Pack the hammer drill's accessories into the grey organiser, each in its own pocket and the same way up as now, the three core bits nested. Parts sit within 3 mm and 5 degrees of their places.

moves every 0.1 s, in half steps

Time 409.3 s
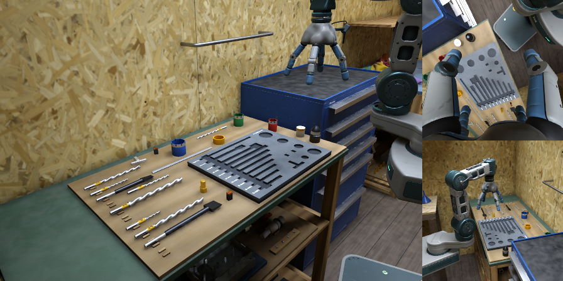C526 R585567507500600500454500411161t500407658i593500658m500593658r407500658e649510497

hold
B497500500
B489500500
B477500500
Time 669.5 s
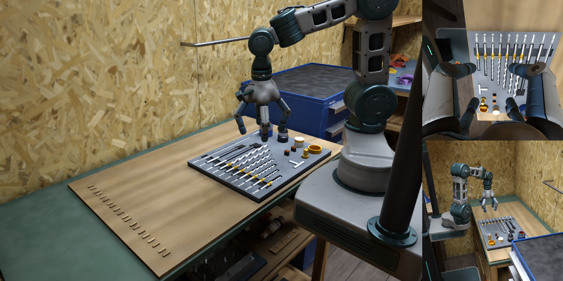C526 R538599476504600504502496600098t500442658i558500658m500558658r442500657e602511464

R516466606493502506500r498500500
R514482594495502505500
R511492576497502505500
R510502556
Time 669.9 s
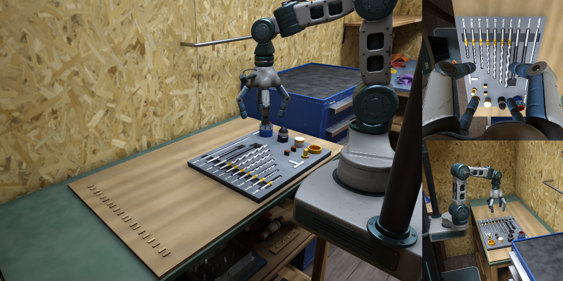C526 R541595495501600500503500600099t500441658i559500658m500559658r441500657e604511466

R505506538
R502506520500500500500
hold
R501500502
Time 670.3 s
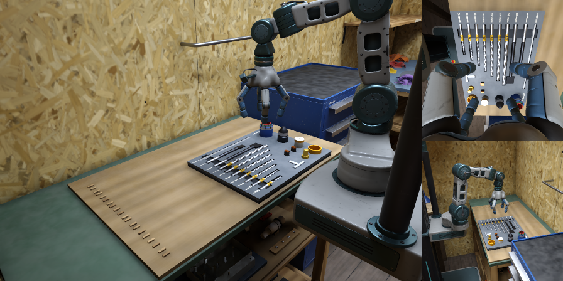C526 R541596498500600500503500600099t500441658i559500658m500559658r441500657e603512468

hold
hold
hold
hold
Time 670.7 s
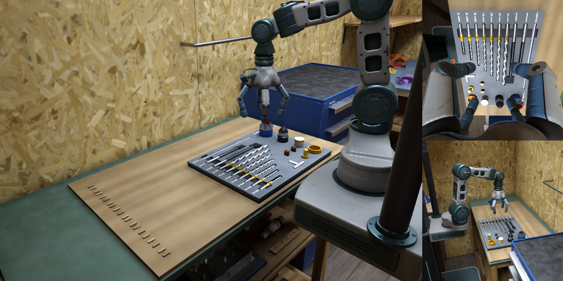C526 R541596498500600500503500600100t500441658i559500658m500559658r441500657e603512467

hold
hold
hold
hold
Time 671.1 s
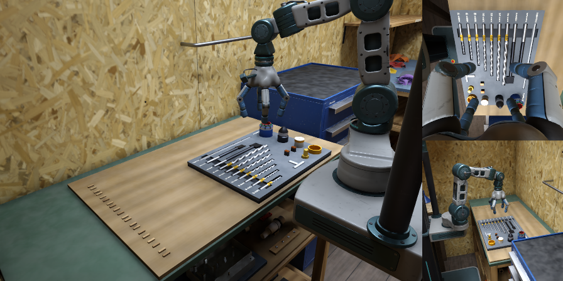C526 R541596498500600500503500600100t500441658i559500658m500559658r441500657e603512467

done
